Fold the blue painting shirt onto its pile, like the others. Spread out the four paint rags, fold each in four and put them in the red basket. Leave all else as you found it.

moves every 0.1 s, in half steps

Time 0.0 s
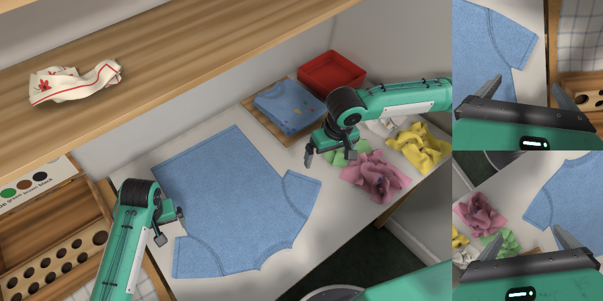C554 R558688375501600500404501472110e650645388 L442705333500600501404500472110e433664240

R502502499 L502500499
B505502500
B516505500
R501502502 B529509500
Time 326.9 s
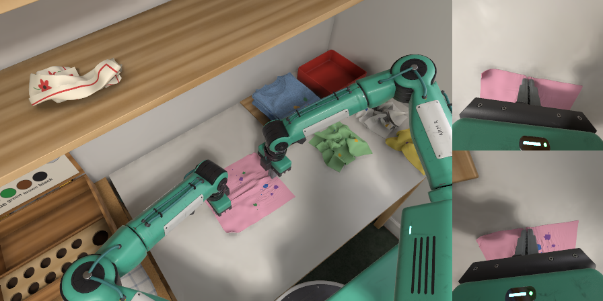C554 R524732390500600500557500418002e610643404 L478731358500600500443500582002e424656285

R502492499 L502494499
R502478499 L502480499
R502462499 L502462499
R502450499 L500450497
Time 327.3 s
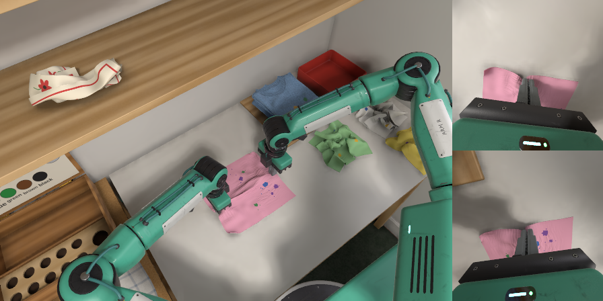C554 R524728390500600500557500418002e611641404 L478727359500600500443500582002e424654284

R500442497e509468491 L500442497
R502440496e507466490 L503438498
R506434491e512466489 L506434491
R511432485e516466488 L511430485
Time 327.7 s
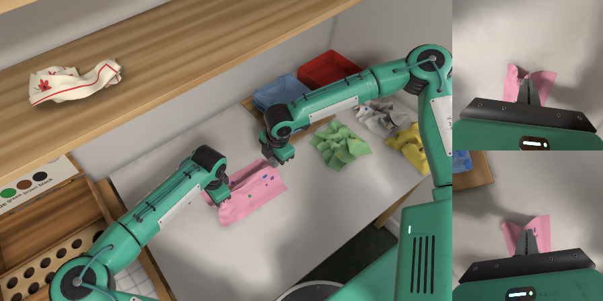C554 R524714390500600500557500417002e614634402 L478714358499600500443500582002e425648282

R517432478e518466487 L517430478
R517438476e519470489 L517438476
R513462484499500498500 L511464485499500498500
R502492496495500496500 L503492498496500498500
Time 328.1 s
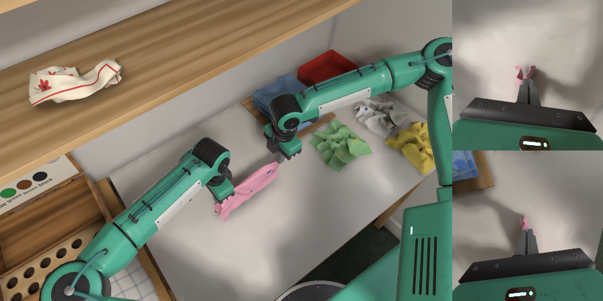C554 R527701386500600500556500417002e618628400 L481701354500600500444500583002e425642279

R489524515494500495500 L489522515494500495500
R479542529492500496500 L479542529491500494500
R475548537491500494500 L474548536491500494500e506522525
R475544537491500494500 L477544536494500495500
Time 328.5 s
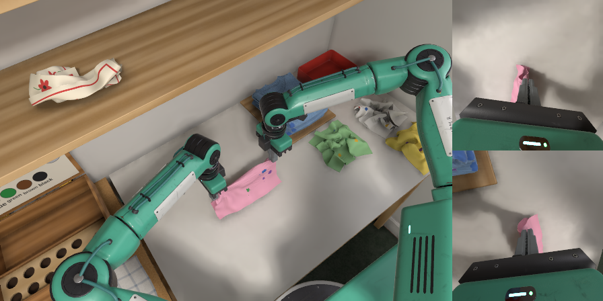C554 R523708391504600494556493418002e612634402 L477708359504600494444507582002e426646284

R477542533494500495500e460528506 L477542533494500495500
R477544533494500495500e462528505 L477544533492500496500
R475546535492500496500e459534504 L475546535492500496500
R477546536492500496500 L477546536494500495500
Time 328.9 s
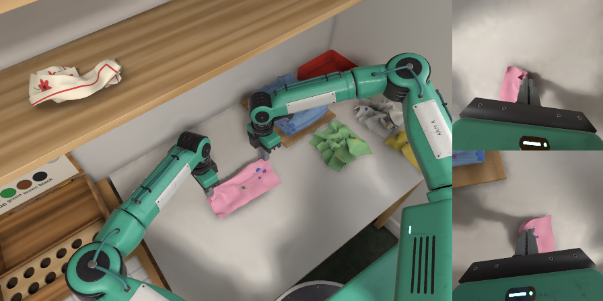C554 R517719400509599487556484419002e604641403 L471718368508599487444515582002e428652290

R477542536494500495500 L475542535494500495500
R475540535494500495500 L475540535494500495500
R475536535495500496500 L475536535495500496500
R477532533495500496500 L477532533493500497500
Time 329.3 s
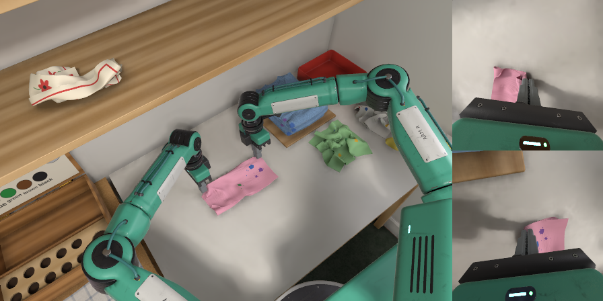C554 R512727408513598482555478419002e596649403 L466726376512598482445522581002e430658296

R482524527496500498500 L482524527
R487516519497500500500 L488516518499500498500
R494508509e482504495 L494508509
L498502501500500500500
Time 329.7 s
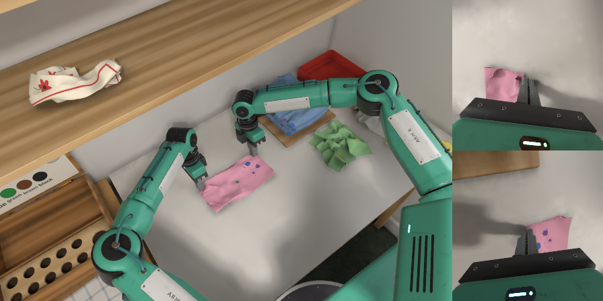C554 R509730411514597480555476420002e591653403 L463729380514597481445524580002e433662300

hold
hold
hold
hold
R504492495 L504492495501500502500
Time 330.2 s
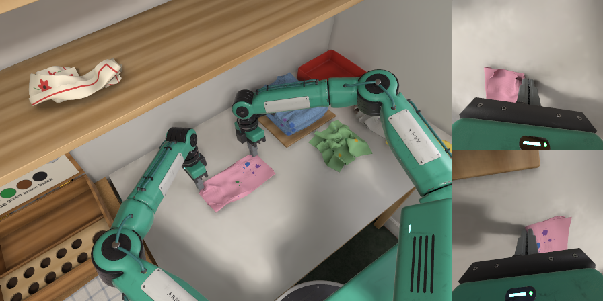C554 R509730411513597480555476420002e591652403 L463729379513597480445524580002e433661300

R507482490503500500500 L507482490
R513468484504500502500 L513470484504500502500e495476489
R517460478505500504500 L517462478505500504500e493466483
R519454475506500505500 L519454475506500505500e491470480
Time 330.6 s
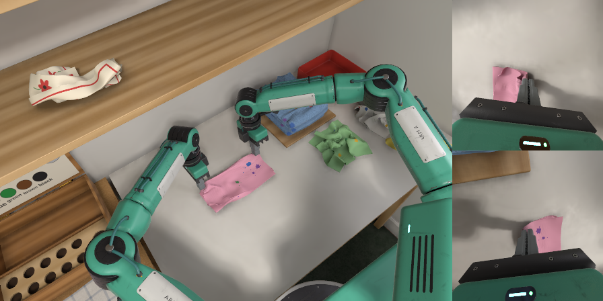C554 R511724408512598483555479419002e595648403 L465723377511598483445520581002e431657297

R519454472506500505500 L519452472506500505500e489472474
R519456472505500504500 L519454472507500503500e491470477
R521456471507500503500 L521456471507500503500e491472477
R521456468508500504500 L522458469505500504500
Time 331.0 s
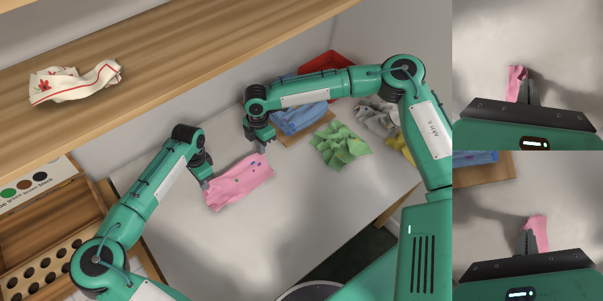C554 R515714403509599488556485418002e602640402 L469713371508599488444514582002e429650291

R523456467506500505500 L521458468506500505500
R525458465506500505500 L523458467506500505500
R525458465505500504500 L523458467506500505500
R525460465505500504500e527466490 L523460464506500505500
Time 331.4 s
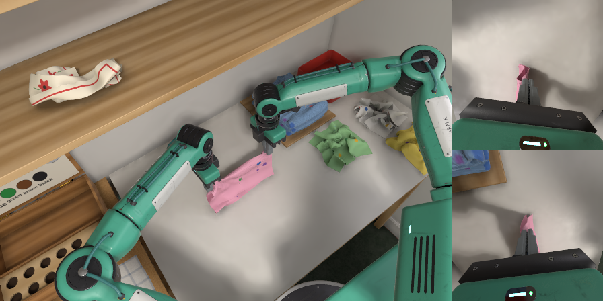C554 R520704396505600493556491418002e610634401 L474704364504600493444508582002e427645286

R526464464508500504500 L525462463508500504500
R528468460508500504500 L526466460507500503500
R528470460505500504500 L527472459505500504500e499474478
R527476462504500502500 L526476460
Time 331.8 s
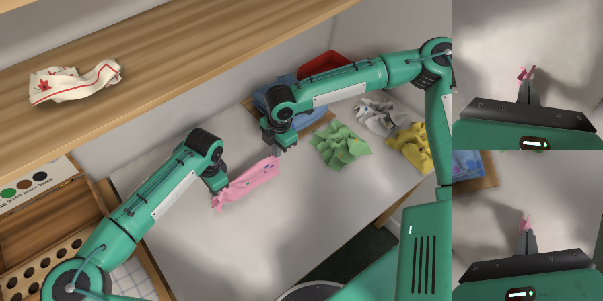C554 R525698389502600498557497418002e617627399 L478697357502600498444503583002e426640280

R528480463504500502500 L527480462502500503500
R521486468e519482492 L522486469
R515492477501500502500 L515492477503500500500
R508498487 L508496487
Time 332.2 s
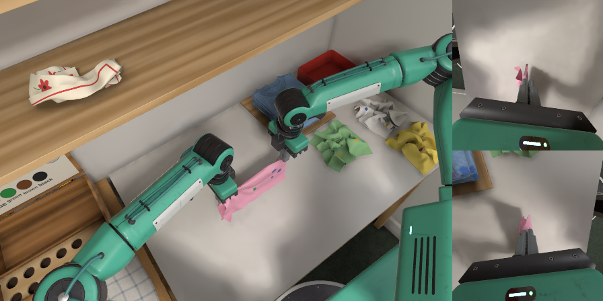C554 R530693381500600500557500418002e621624398 L483693349500600500444500583002e425637277

R504500495
hold
hold
hold
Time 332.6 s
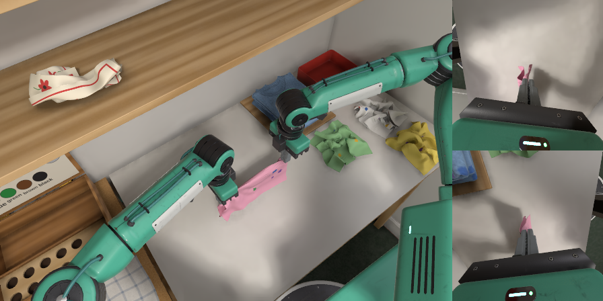C554 R530693381500600500557500418002e621624398 L484692349500600500444500583002e425637276

R496508505499500498500 L496508505497500500500
R490516514496500498500 L492518513496500498500
R483526524492500496500 L483526524492500496500
R479530532490500493500 L478530531491500494500
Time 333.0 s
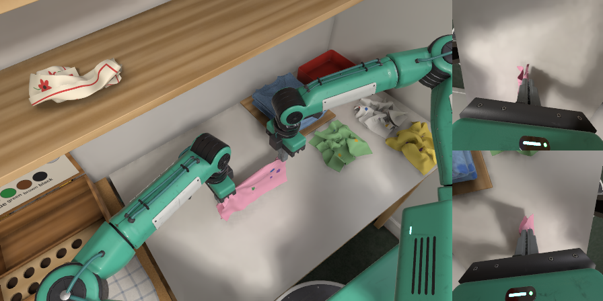C554 R528696384502600496557496418002e619627399 L482695352502600497444504583002e425640279

R473530538490500493500 L473530538490500493500
R470528544490500493500e457524508 L471528542490500493500e510518535
R469528546490500493500e453524506 L469526546490500493500e513516540
R469528546491500494500e452528505 L470528548490500493500e514518541
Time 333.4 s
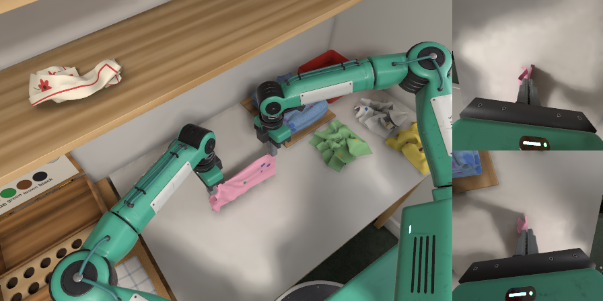C554 R522702393508599488556485418002e610632401 L475701361508599488444514582002e427644285

R470530544491500494500e452532505 L471530545491500494500
R470532544491500494500e451534503 L472532544492500496500
R471534542495500496500e452534502 L473534541495500496500
R473538541496500498500e454534501 L472540540495500496500
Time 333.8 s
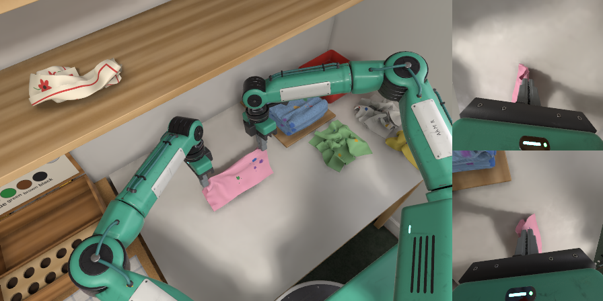C554 R515709403513598482555478420002e600639402 L469708371512598482445522581002e430649293

R475544537496500498500 L475544537496500498500
R475548535498500497500 L477548536496500498500
R475550535499500498500 L475548535
R475550535 L475548535
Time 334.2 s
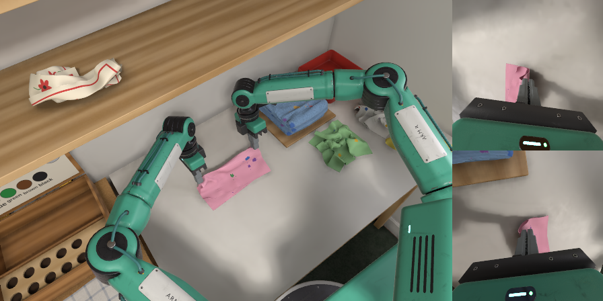C554 R509718411515597479555475420002e591647402 L463718379514597479446526580002e434656300

R480548531500500500500 L479548529
R482546527e460530492 L482546527
R486536522 L485536520500500500500
R490524514 L490526514
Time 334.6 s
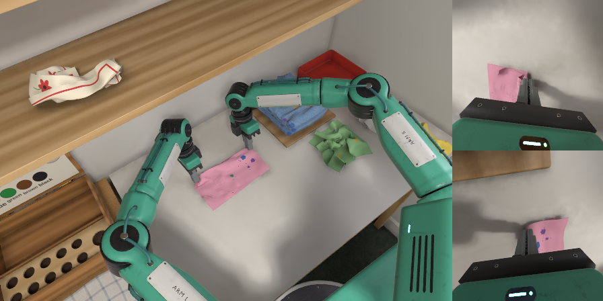C554 R506727417515597479555474420002e584654401 L459726385514597479446525580002e437662305

R496514505 L496512505
L500504500
hold
hold
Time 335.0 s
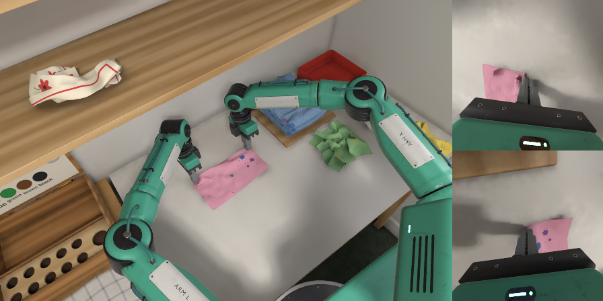C554 R504729418515597479555475420002e583655400 L458729386514597479446525580002e437663306

hold
R501500502500500500510 L500502500500500500510
R498502504500500500521 L498502504500500500521
R496502508 L496500508e512498514
